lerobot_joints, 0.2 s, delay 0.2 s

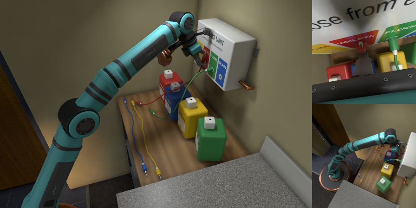R joints -6 30 39 -10 85 -160, 993 68 1164, 45 -12 -89, -26 -97 0, 0. Camera 340 -596 1630, 41 67 -61, 84 -53 -2
{"j1.pos": -6.5, "j2.pos": 30.0, "j3.pos": 39.2, "j4.pos": -9.6, "j5.pos": 84.7, "j6.pos": -159.6, "grip.pos": 0}

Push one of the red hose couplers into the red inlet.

{"j1.pos": -7.6, "j2.pos": 23.3, "j3.pos": 53.0, "j4.pos": -15.7, "j5.pos": 67.1, "j6.pos": -155.9, "grip.pos": 0}
